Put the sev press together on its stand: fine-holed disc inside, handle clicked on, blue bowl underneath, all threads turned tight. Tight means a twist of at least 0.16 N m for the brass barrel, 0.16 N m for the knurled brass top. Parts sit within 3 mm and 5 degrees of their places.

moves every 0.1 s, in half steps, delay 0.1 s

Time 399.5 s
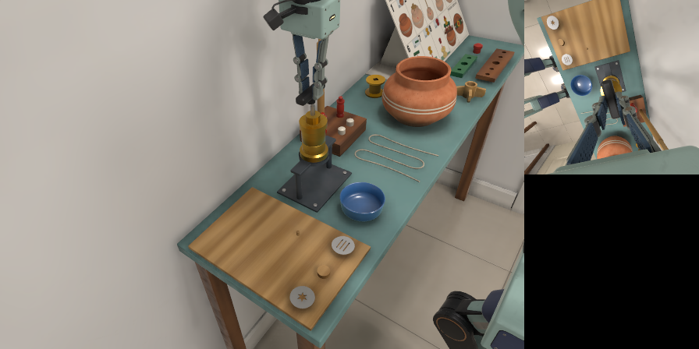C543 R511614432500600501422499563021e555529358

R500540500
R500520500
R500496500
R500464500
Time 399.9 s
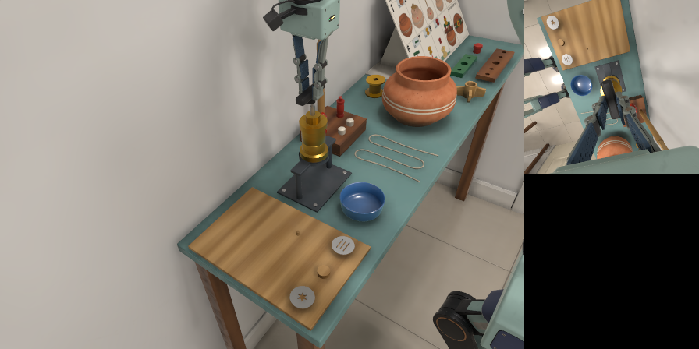C543 R511614432500600501422500563021e555529358

R502432500
R502430500
R500444500
R500460500
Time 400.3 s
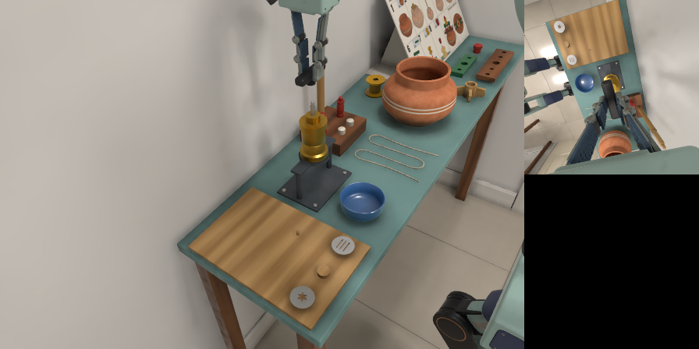C543 R511602432500600501422500563021e557528358

R500472500
R500484500
hold
hold
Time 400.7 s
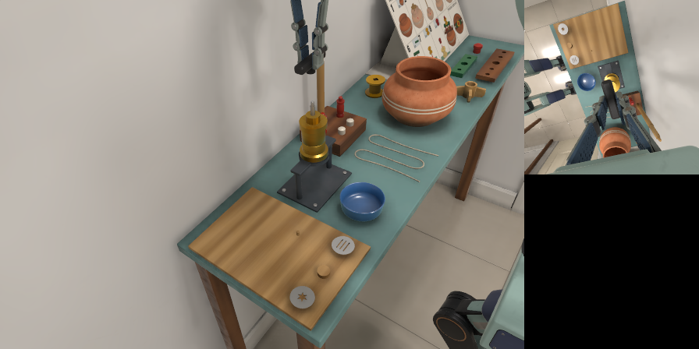C543 R511596432501600500422500563021e558528358

R498496500
R498494500
R500496500
hold
hold
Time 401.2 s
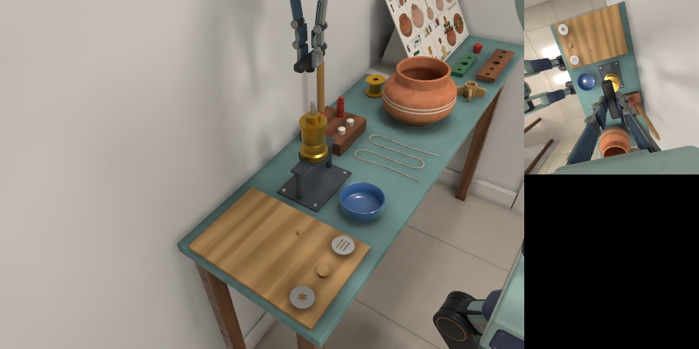C543 R511596433500600500422500563021e558528358

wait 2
R500518500
R500538500
R498554500
R500558500
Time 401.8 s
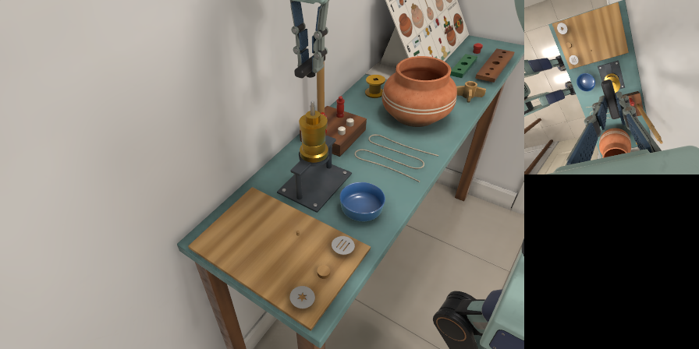C543 R511600433501600500422500563021e558528358

R500550500
R500536500
R500518500
hold
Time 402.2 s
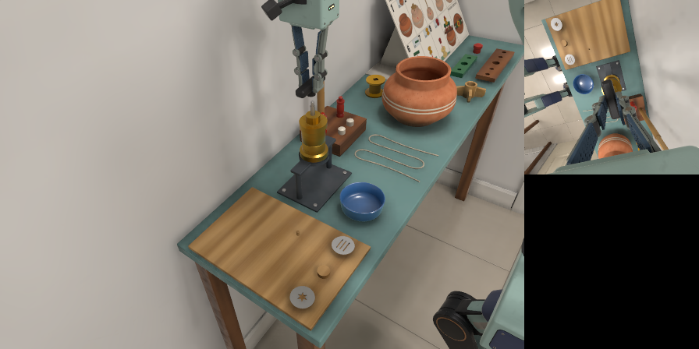C543 R511610433501600500422500563021e556529358

hold
hold
R500506500
R500512500
R500516500
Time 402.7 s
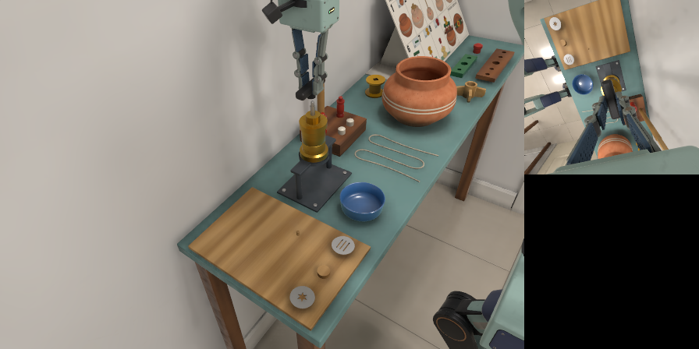C543 R511611433500600500422500563021e556529358

R500514500
hold
hold
hold
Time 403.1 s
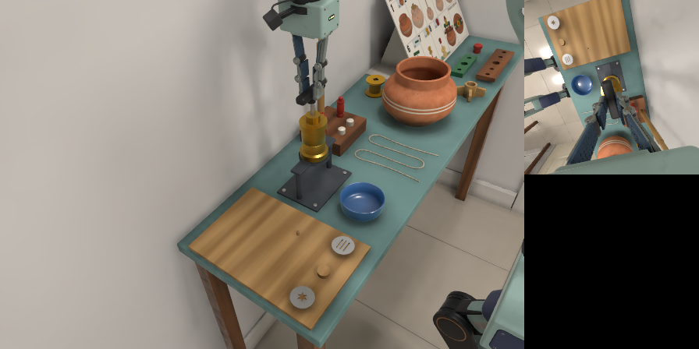C543 R511614433500600500422500563021e556529359

R500510500
R500518500
R500524500
R500532500
R500540500
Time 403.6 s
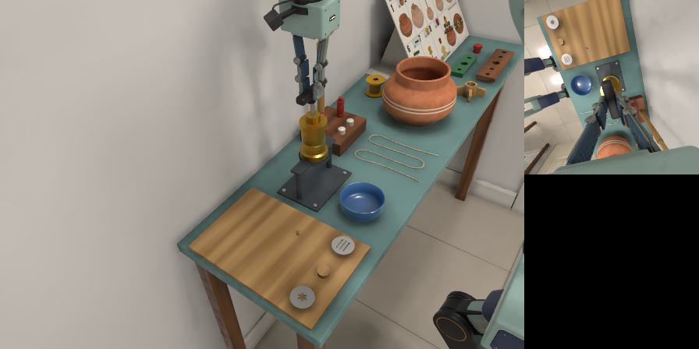C543 R511614433500600501422499563021e556529358

R500546500
R500548500
R500542500
R498502500
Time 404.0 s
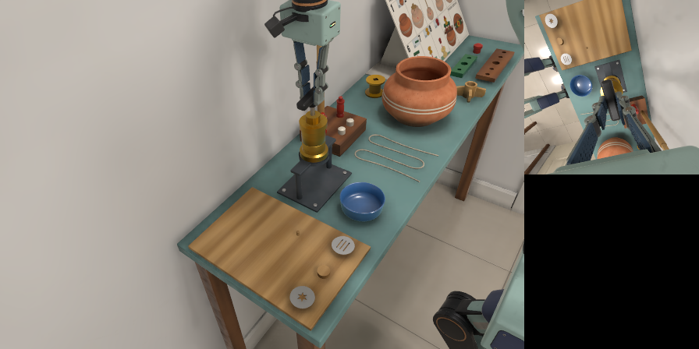C543 R511618433500600500422500563021e555529359

R498472498
R498442500
R500426500
R502430500
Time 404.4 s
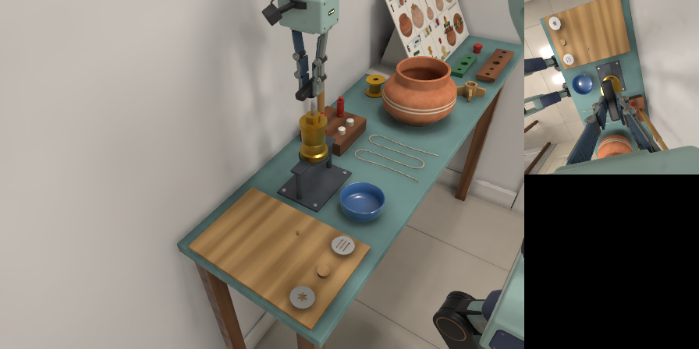C543 R511610433500600501422500563021e556529358

R500442500
R500456500
R500468500
R500484500
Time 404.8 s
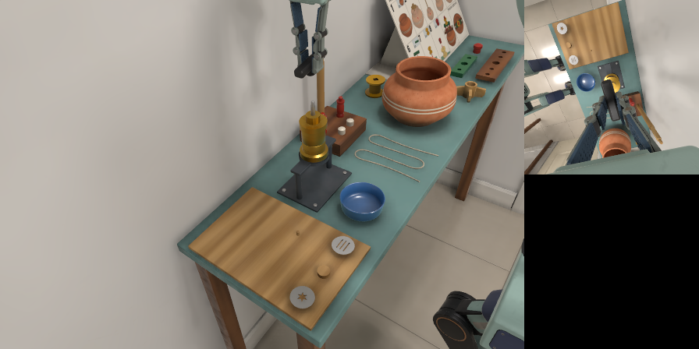C543 R511598432500600500422500563021e558527358

hold
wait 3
R500498502
R500494500
hold
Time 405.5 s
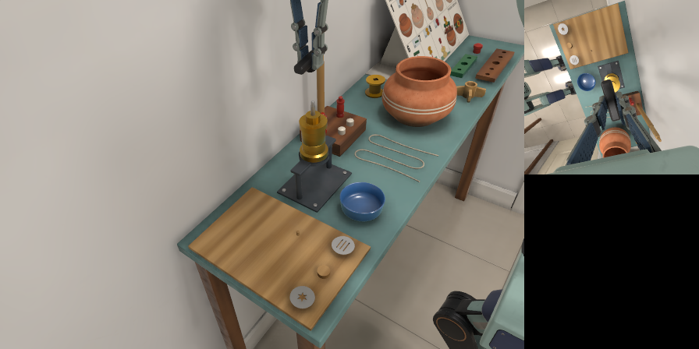C543 R511596433501600500422500563021e558527359

R500498500
hold
hold
hold
R500518500
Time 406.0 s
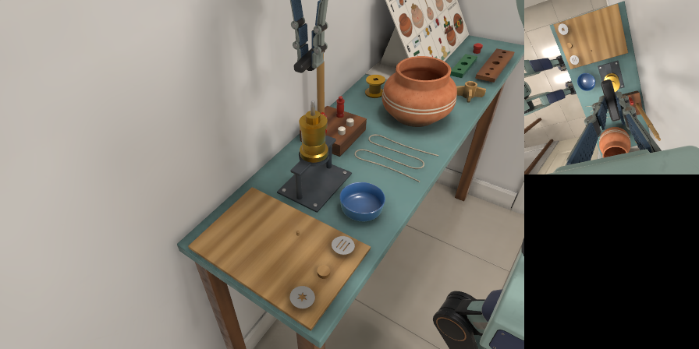C543 R511596433500600500422500563021e558527359

R500538500e491502494
R500554500
R500558500
R500552500
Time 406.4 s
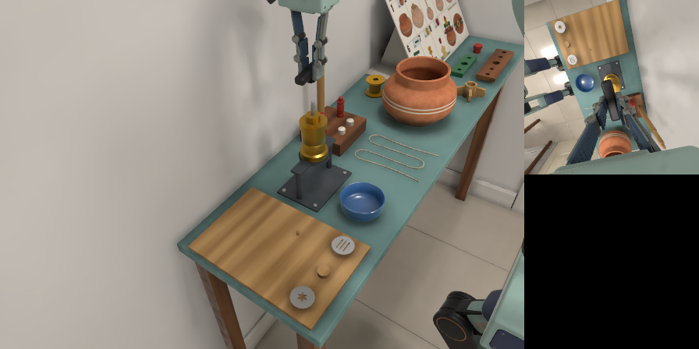C543 R511605433501600500422500563021e557528358

R498536500
R500518500
hold
hold
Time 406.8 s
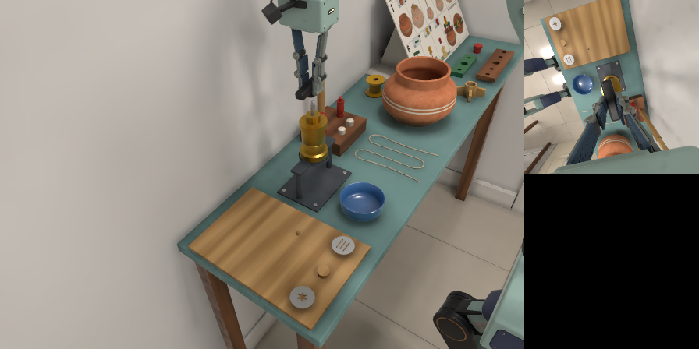C543 R511611433501600500422500563021e556529358

hold
R502508498
R502516498
R500512498
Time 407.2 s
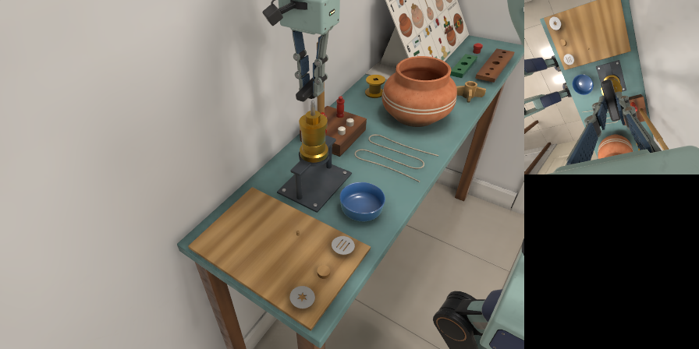C543 R511612432501600500422500563021e556529358

R500504500
R500504500
R500508500
R500512500
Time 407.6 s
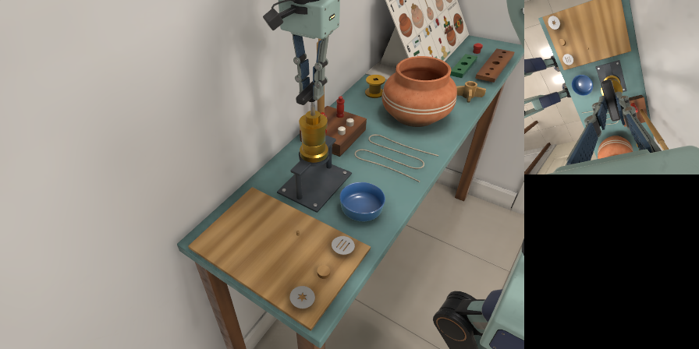C543 R511614432500600500422500563021e556529358

R500510500
R500506500
hold
hold
R502496502496502503500
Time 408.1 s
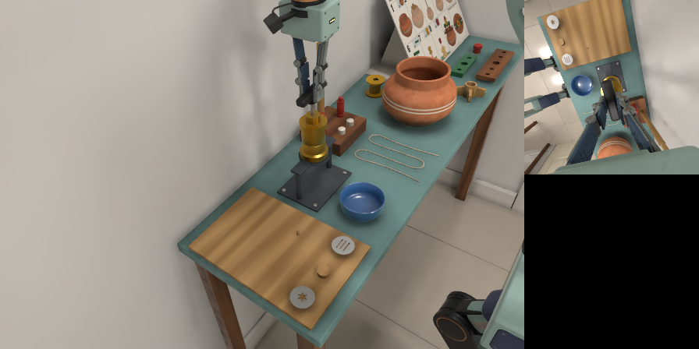C543 R511615432500600500422500563021e555529358

R503490504495502505500
R503490506489500508500
R503494504486500511500
R503498504491500508500
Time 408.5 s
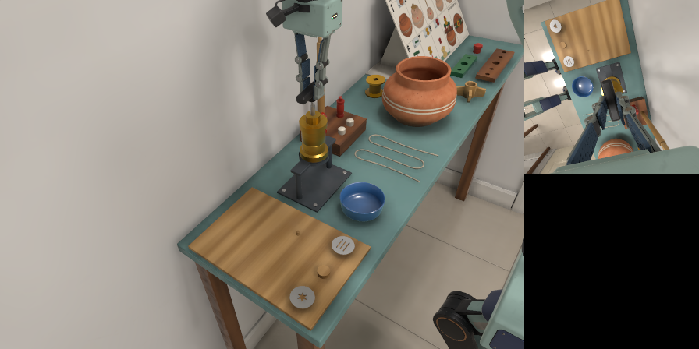C543 R511614433497600496423500563021e556529360

hold
hold
hold
R500506500
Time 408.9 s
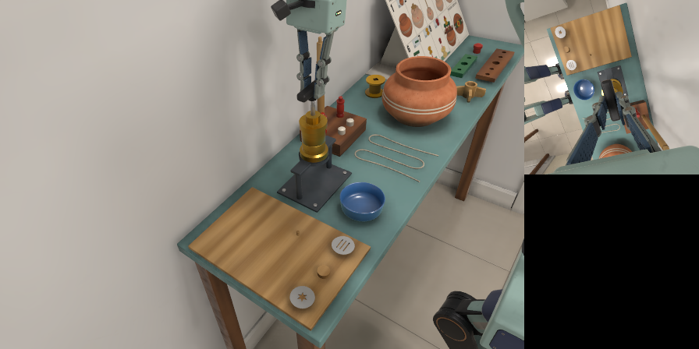C543 R512614433494599492423500563021e557529362

R500512500
R500514498
R500510498
hold
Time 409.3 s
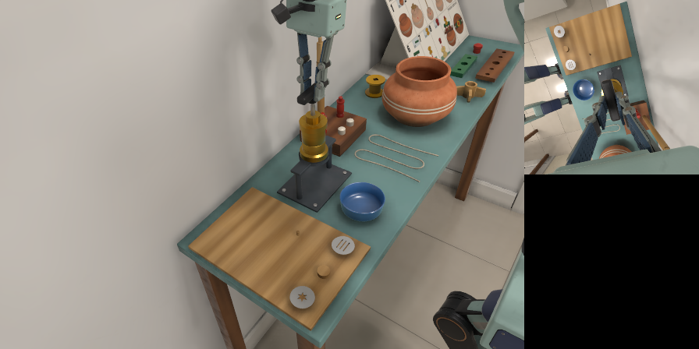C543 R512615433494599492423500563021e557529362

R500510500
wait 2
R500504500
R500502500
R500500500
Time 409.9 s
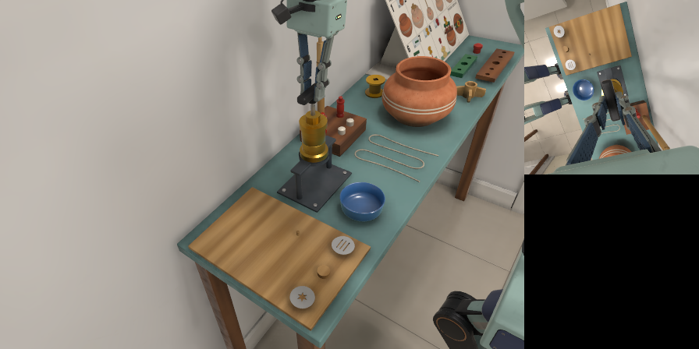C543 R512615433493600492423500563021e557529362

R502502502
R502506502
R502508500
hold
